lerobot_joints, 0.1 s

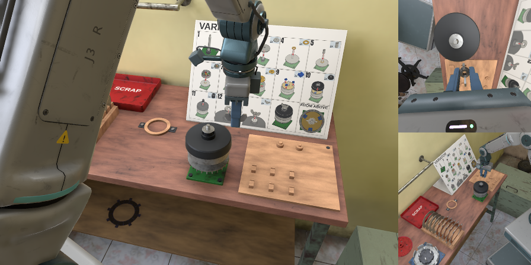R joints -1 32 4 103 -3 44 -109, 569 35 157, 1 -1 -100, 90 44 1, 19. Torso joints 499. Camera 72 -212 578, 63 44 -64, 56 -83 -2
{"j1.pos": -1.3, "j2.pos": 32.3, "j3.pos": 3.8, "j4.pos": 102.9, "j5.pos": -3.5, "j6.pos": 44.4, "j7.pos": -108.9, "grip.pos": 17, "t1.pos": 498.7}

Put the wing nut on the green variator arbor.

{"j1.pos": -5.3, "j2.pos": 28.6, "j3.pos": 4.4, "j4.pos": 107.7, "j5.pos": -3.0, "j6.pos": 43.5, "j7.pos": -104.3, "grip.pos": 9, "t1.pos": 499.3}
